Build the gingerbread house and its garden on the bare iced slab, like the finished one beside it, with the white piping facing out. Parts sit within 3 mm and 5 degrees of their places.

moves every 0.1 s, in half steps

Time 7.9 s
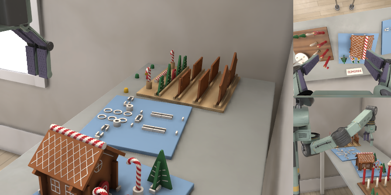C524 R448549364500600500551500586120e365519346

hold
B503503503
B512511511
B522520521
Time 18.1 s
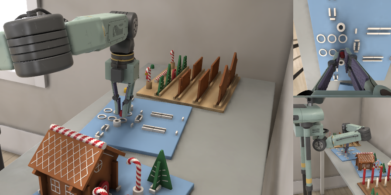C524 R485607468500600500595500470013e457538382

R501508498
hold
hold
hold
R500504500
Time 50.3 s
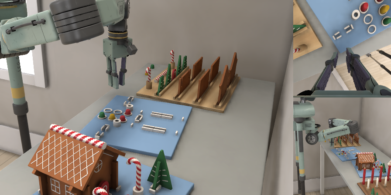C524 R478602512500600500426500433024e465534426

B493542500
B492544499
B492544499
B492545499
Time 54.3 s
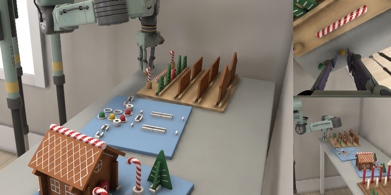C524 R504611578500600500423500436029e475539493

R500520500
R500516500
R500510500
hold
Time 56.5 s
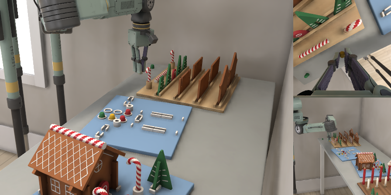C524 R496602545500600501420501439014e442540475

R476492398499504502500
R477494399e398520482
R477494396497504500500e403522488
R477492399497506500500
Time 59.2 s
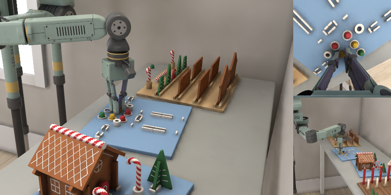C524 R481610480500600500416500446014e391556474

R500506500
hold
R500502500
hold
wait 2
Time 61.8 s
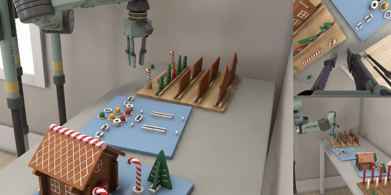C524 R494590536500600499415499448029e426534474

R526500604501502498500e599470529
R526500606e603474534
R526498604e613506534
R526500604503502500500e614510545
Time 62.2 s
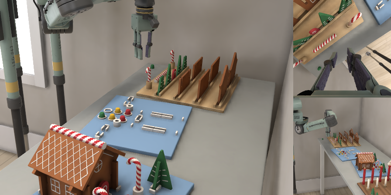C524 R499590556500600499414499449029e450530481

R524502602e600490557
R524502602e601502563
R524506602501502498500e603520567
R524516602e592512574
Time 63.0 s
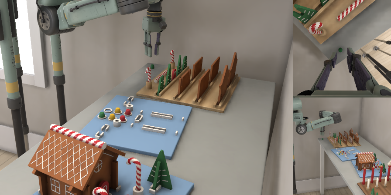C524 R509601599500600499413499450029e489533511

R505544516
R502528504
R500516500
R501510498
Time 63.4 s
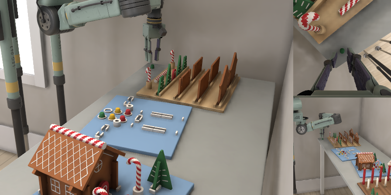C524 R510607601500600500413500450029e491536513

R501506498500502500500
hold
hold
hold
R501512498
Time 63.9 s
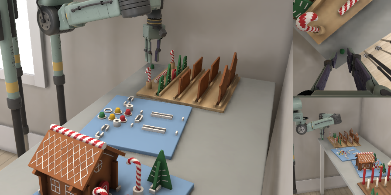C524 R510608601500600500413500451029e491536513

R501524498
R500526500
R498520499
R500514500
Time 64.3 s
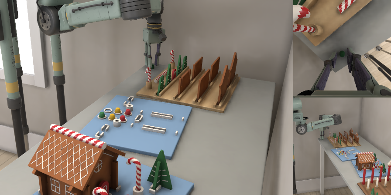C524 R510613600500600500413500451029e492539512

R500508500
R500504500
hold
hold
R500500500500500500483
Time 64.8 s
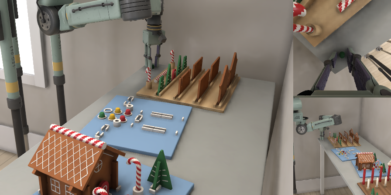C524 R510614600500600500413500451029e492539513

hold
hold
hold
hold
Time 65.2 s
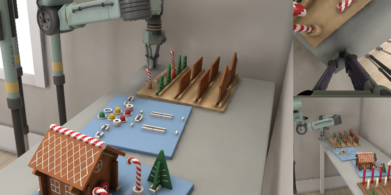C524 R510614600500600500413500451014e492539513

hold
hold
hold
R500484497
R497468488
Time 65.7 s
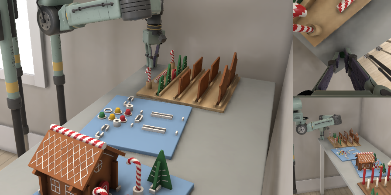C524 R510613600500600500413500451013e492538512

R490458464
R481456437
R474466416500498500500e435494424
R471480404
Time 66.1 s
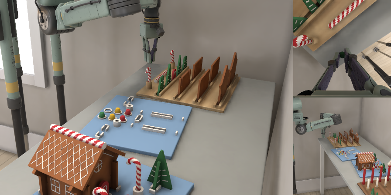C524 R507604590501600500413501451013e481535501

R469490400
R467494399499498502500
R467494399
R470494401499498502500e396520435
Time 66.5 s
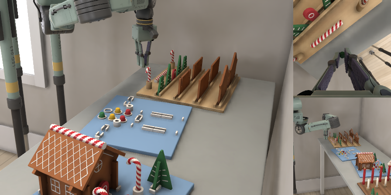C524 R499602565500600500414501450013e460536483

R470494401
R470496398499498502500
R470494398
R470494401
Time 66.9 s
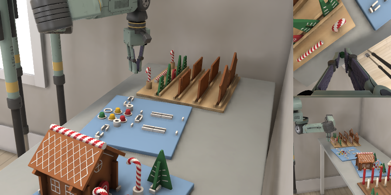C524 R492601543500600501414500449013e434541473

R470496401e392528482
R470496398500498500500
R470494398
R469494400497498500500
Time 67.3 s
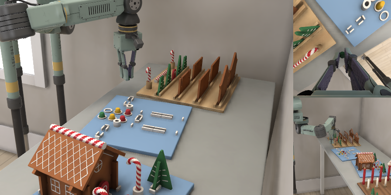C524 R485599521500600501415501448013e409548471

R469494400
R472494400499498502500
R472498400
R472504402e437490519
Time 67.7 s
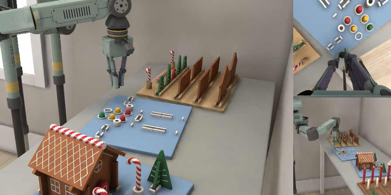C524 R478598498500600501416500446013e392551474

R473518414e447484520
R477532429497498500500e462506513
R489536456
R496532482
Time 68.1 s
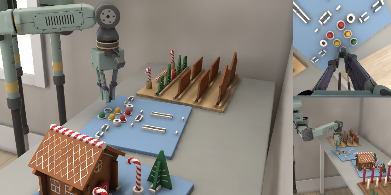C524 R473604483500600501416500446013e383552477

R500522497
R502514501
R502508501
R502504501
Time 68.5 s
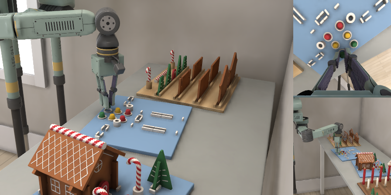C524 R473608483500600500416500446013e383553477

R500502500
hold
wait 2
R500502500
R500506500
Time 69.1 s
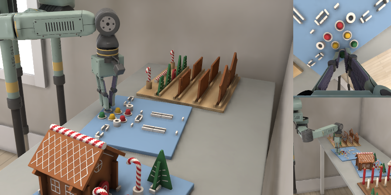C524 R473608483500600500416500446013e383554477

R500510500
R500510500
R500508500
R500506500
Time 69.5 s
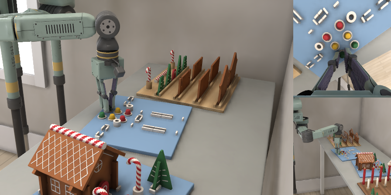C524 R473610483500600500416500446013e383554477

R500504500
R500502500
hold
hold
R500500500500502500510
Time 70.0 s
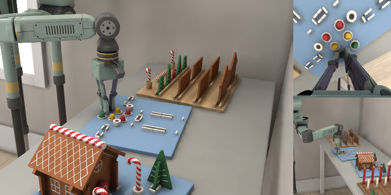C524 R473611483500600500416500446013e383555477

hold
hold
hold
hold
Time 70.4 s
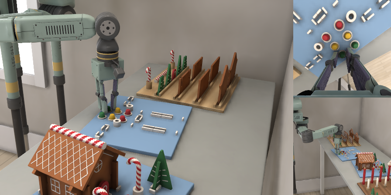C524 R473611483500600500416500446024e383555477

hold
R500484500500500500497
R503466502
R512448517500504500500
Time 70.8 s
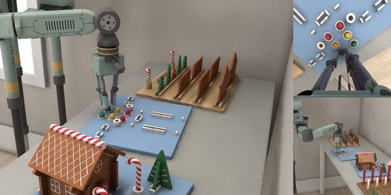C524 R473607483500600500416500446021e383553477

R527438534500508500500
R544446557500518500500
R556460574500528500500
R563470582500532500500
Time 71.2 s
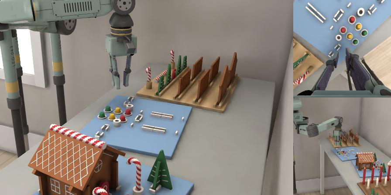C524 R484595497500600499408500461021e394543474

R568476586501534498500e596462491
R566480584501536498500e596464496
R565480583503536500500e595458505
R566480584501534498500e597458512
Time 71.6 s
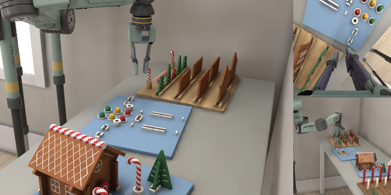C524 R499590516500600500401500487021e416534474

R565480583500534500500e601468517
R565480586500534500500e611492517
R565480586501534498500e607498522
R566486584501536498500
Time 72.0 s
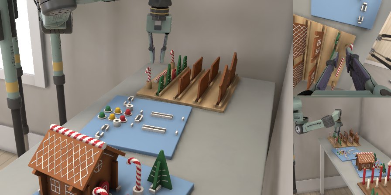C524 R512586532500600499400500509021e440530478

R568492586501536498500
R565508583501532498500
R561522578501530498500
R545540556501522498500
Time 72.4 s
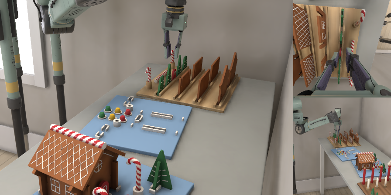C524 R527588552500600500407500536021e460524489

R527552534501512498500
R512546514501506498500
R505532504
R500518500
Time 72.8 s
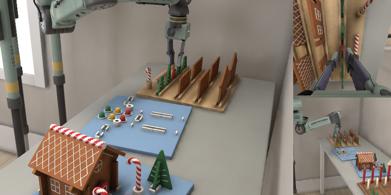C524 R530597555500600500408500540021e467527491

R498512499
Re502510497
hold
R500500500
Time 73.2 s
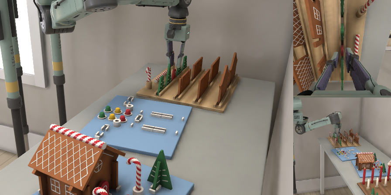C524 R530598555500600500408500540021e467529491

hold
R500502500
R500516500
R499532502
R500536500
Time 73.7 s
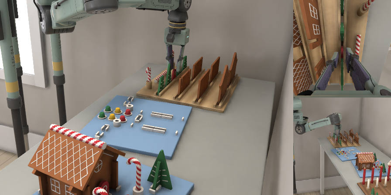C524 R530603555500600500408500540021e467530490

R500530500
R500520500
R500512500
hold
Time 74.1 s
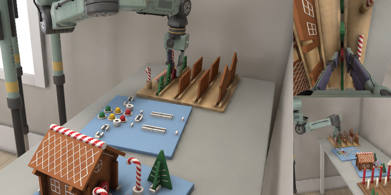C524 R530607555500600500408500540021e468532490

hold
R500500500500500500487
hold
hold
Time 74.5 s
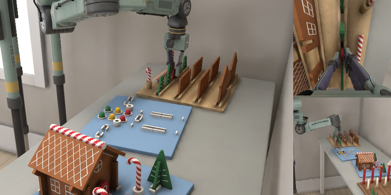C524 R530607555500600500408500540010e468532490

hold
hold
hold
R500484500
R500464500
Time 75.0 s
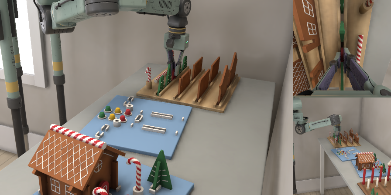C524 R530605555500600500408500540007e468532490

R500448500
R500436497
R495422486
R488418470500498500500e469492484
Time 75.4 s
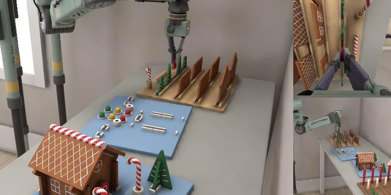C524 R530591554500600500408500540007e465525491

R479430443503498500500e455520463
R471452420503496500500e437522454
R466478407503496500500e426518455
R462496402503496500500
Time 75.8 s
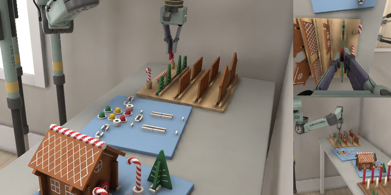C524 R523580539502600502407501538007e451529482

R463508398503496500500
R465514402503496500500e419518470
R463518401503498500500e420518476
R463520401503498500500
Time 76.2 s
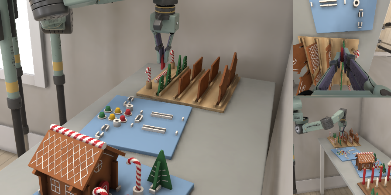C524 R515582516502600505406500535007e432534475

R464520403503496500500
R464518403503496500500
R464518403503496500500
R465518402503496500500
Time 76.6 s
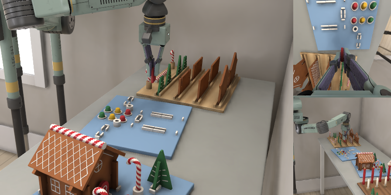C524 R507587494503600508405500532007e417540472

R465522402503498500500
R465528405501498498500
R468540417501498498500e467534497
R475546435500498500500e477536497
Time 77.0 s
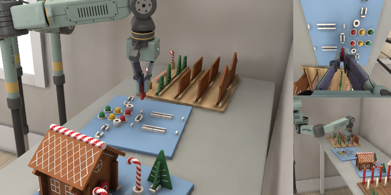C524 R499593474504599511405500531007e408547471

R486544459500498500500
R495536484
R498524496
R500514500
